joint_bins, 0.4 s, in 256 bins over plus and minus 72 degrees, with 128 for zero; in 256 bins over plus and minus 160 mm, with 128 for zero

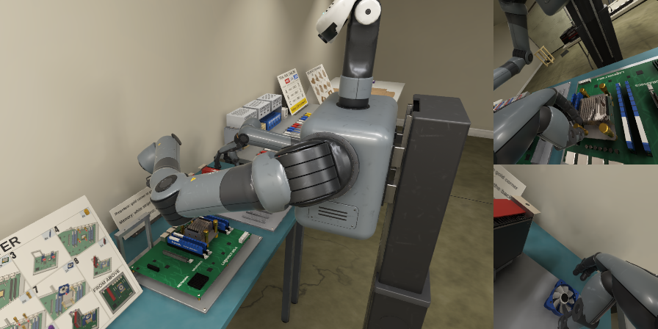R joints 7 43 -3 95 37 -62 11, 585 -442 54, 0 1 -100, 100 -5 0, 76, tips 17 0 123, 28 93 125, 6 93 125, -13 41 67. L joints 65 17 -59 65 100 -93 -94, 517 -48 79, 0 0 -100, 87 50 1, 5, tips 17 -36 123, 24 -58 125, 6 -57 125, -13 -42 57. Torso joints 710. Base. Camera -33 741 702, 37 -83 -43, -91 -41 0

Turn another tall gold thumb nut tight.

128 128 128 128 128 128 128 201 128 128 128 128 128 128 128 128 128 128 128 128 141 114 116 105 132 112 89 0 128 128 128 128 128 128 128 128 128 128 128 128 128 128 128 128
